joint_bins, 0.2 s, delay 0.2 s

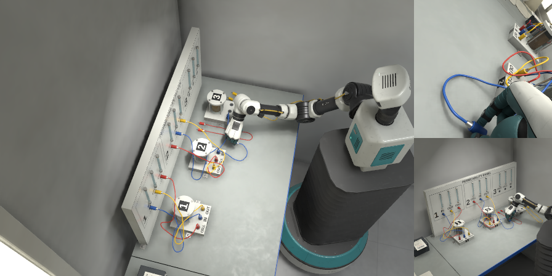R joints 24 23 92 54 -90 -59, 515 -282 30, 8 -4 -100, 43 90 0, 1, tips 16 36 124, 16 59 126, 7 45 63, -10 43 56, -22 42 51. Torso joints 312. Base. Camera 784 758 1762, -6 -53 -85, -99 14 -1

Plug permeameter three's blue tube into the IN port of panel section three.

134 126 115 126 131 121 0 128 128 128 128 128 128 128 128 128 128 128 128 128 128 128 128 128 128 128
